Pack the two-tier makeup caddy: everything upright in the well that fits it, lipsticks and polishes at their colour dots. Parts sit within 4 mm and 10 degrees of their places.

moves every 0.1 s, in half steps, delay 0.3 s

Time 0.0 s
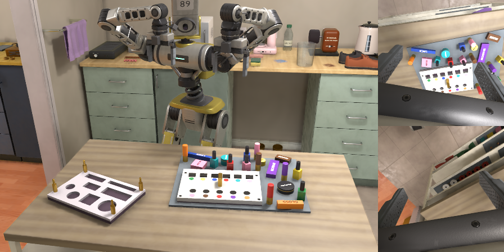C525 R467614665500600500586500449110e406572701 L534607595500600500586500448110e579570648

hold
B500500502
B501500507
B502500514
B504500521
B505500528
L502500499 B506500535
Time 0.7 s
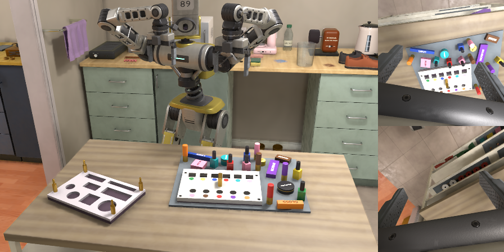C525 R467614664500600500587500450110e406572700 L536607595500600500586500450110e580570649

B506500542
R502500499 L503500501 B507501548
B509501553
B510500558
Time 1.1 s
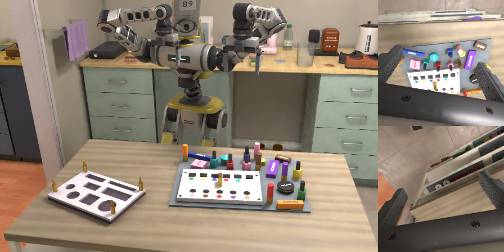C525 R472614660500600500591500458110e407572691 L547607597500600500591500458110e585570654

B510500563
B511501567
B511501571
R502500499 B512501575
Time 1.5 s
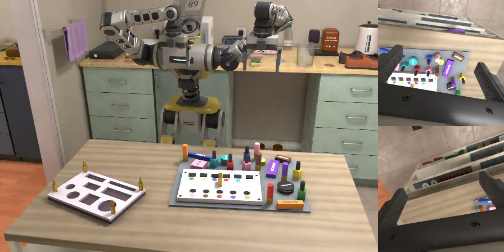C525 R482614653500600500597500474110e413572674 L567607604500600500597500474110e594570666

L501500502 B512501578
B513501580
B513501581
B513501582
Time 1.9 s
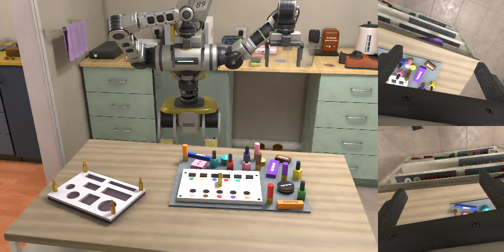C525 R498614647500600500600500496110e425572652 L590607618500600500600500496110e603570684

B513501583
B513501582
B513501581
B513501580
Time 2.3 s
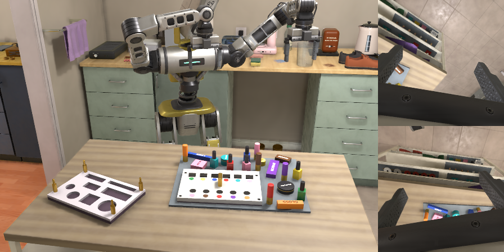C525 R515614644500600500598500522110e443572631 L613607639500600500598500521110e608570706

B513501578
B512501576
B511500573
B511500568
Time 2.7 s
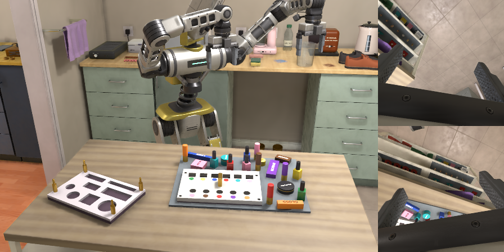C525 R533614646500600500589500545110e467572615 L629607665500600500589500545110e608570729

B511501564
B510501559
B508500554
L499500498 B507500549
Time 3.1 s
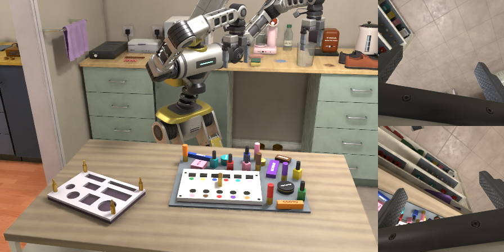C525 R548614651500600500577500563110e491572606 L637607691500600500577500563110e602570749

B507500543
B506500536
B505500530
R497500499 B504500523
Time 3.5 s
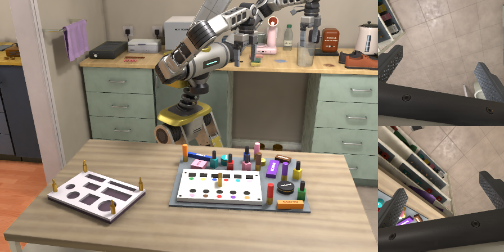C525 R558614657500600500566500575110e510572603 L639607710500600500566500575110e595570763

B503500516
L501500497 B501500509
B503500503
B513500498
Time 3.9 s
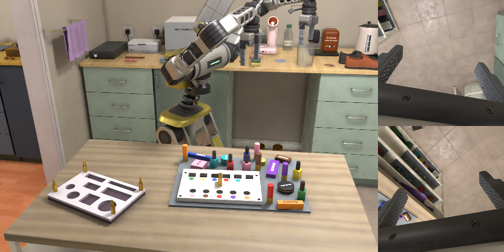C525 R563614660500600500559500581110e520572603 L639607721500600500560500580110e591570770

L501500497 B529500494
B543500492
B550500491
B549500492
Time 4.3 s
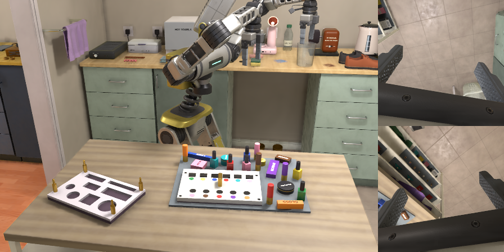C525 R566614659500600500559500581110e524572602 L642606719501600500559500581110e592570770

B540500493
B526500495
hold
hold
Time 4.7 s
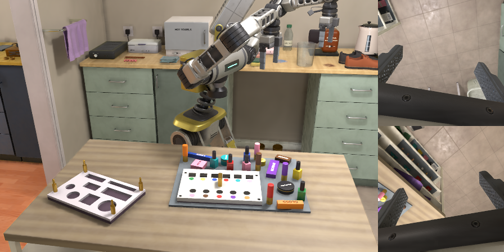C525 R583614644500600500561500579110e537572589 L660607702500600500561500579110e610570755

R495498503500502500500 B500500500
R493504486500510500500
R489512468500518500500
R475516452500526500500
